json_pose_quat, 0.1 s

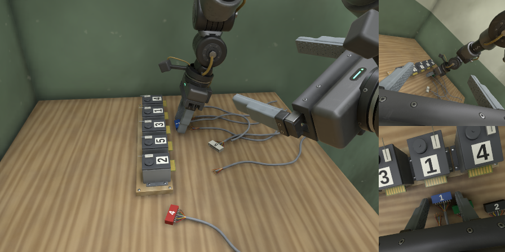R 507 -334 15, 31 -1 -95, -6 -100 0, 53. L 445 -3 286, 37 -91 -17, -80 -40 44, 110. Base. Camera 621 313 428, -17 -82 -54, -98 19 3
{"right": {"position": [0.507, -0.334, 0.015], "rotation": [0.002, 0.987, -0.030, 0.155], "gripper": 0.053}, "left": {"position": [0.445, -0.003, 0.286], "rotation": [0.473, 0.714, -0.272, 0.438], "gripper": 0.110}, "base": [0.000, 0.000, 0.000]}

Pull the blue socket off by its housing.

{"right": {"position": [0.507, -0.333, 0.018], "rotation": [0.001, 0.987, -0.031, 0.158]}, "left": {"position": [0.445, -0.004, 0.286]}}
